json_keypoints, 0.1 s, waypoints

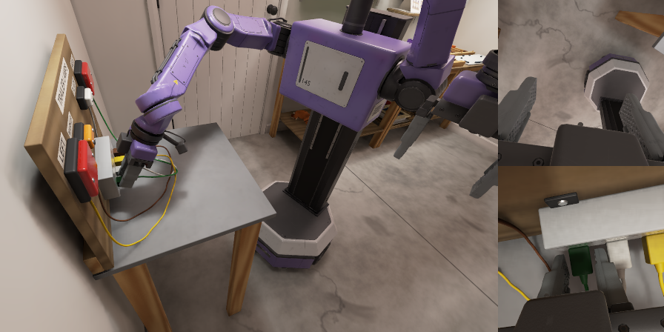R 735 -144 845, 47 -17 -87, -33 -94 0, 31. L 455 368 1085, 0 0 -100, 0 -100 0, 94. Base. Camera 853 338 1289, -58 -48 -66, -70 71 10
{"right": {"points": [678.2, -124.0, 949.2, 743.4, -120.0, 845.4, 726.5, -167.9, 845.4]}, "left": {"points": [454.5, 368.2, 1204.8, 454.5, 311.2, 1084.8, 454.5, 425.2, 1084.8]}, "base": [0.0, 0.0, 0.000]}

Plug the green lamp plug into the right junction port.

{"right": {"points": [649.8, -109.6, 979.1, 715.2, -105.8, 875.4, 698.3, -153.7, 875.4]}, "left": {"points": [454.7, 368.0, 1205.2, 454.7, 311.0, 1085.2, 454.7, 425.0, 1085.2]}, "base": [0.1, 0.0, 0.000]}
